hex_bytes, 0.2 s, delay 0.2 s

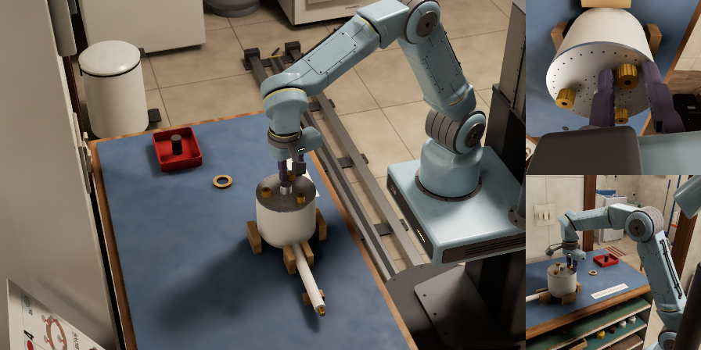R 13 1136 1419, 0 100 -1, 88 0 48, 26. Camera 2172, -2 62 78, 100 3 0

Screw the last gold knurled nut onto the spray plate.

7C18188008047FB2D4A49
